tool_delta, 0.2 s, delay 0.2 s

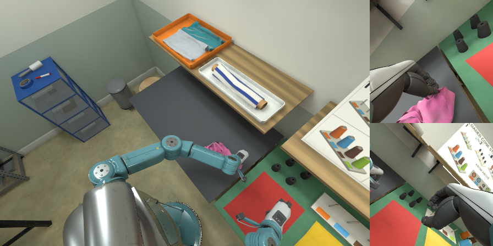R 248 790 45, 21 97 16, 77 -26 58, 30, tips 15 25 124, 21 69 126, 4 69 125. L 184 990 300, 3 100 3, -66 4 -75, 0, tips 13 -41 125, 22 -49 125, 3 -49 126. Base. Camera 1073, -11 86 50, 99 13 0

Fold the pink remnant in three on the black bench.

R500500500t500500500i500500500m500500500 L482505460505500503500t507462480i495524487m502515491 B500500500
